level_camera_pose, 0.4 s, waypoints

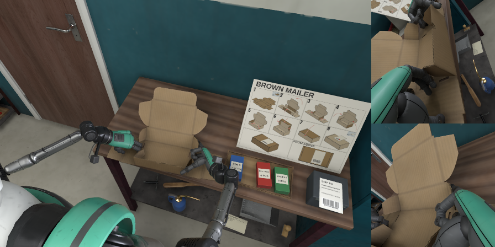R -9 917 537, -92 36 15, 19 8 98, 96, tips 15 -28 116, 20 36 67, 4 154 102, -10 40 66, -21 39 60. L -244 940 577, 2 98 18, -99 4 -9, 46, tips 13 -18 124, 22 -83 125, 6 -75 125, -10 -42 60, -22 -40 54. Base. Camera 1737, -1 79 61, 100 1 0
R498729384408536515519508598096t500500500i500500500m500500500r500500500l500500500 L439735394502598518401504491046t500500500i500500500m500500500r500500500l500500500 B500500500

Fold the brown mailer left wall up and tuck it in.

R497730385408536513517508598096t498500499 L438739394498599517400500491047t503499500i502495501r500500499l501500501
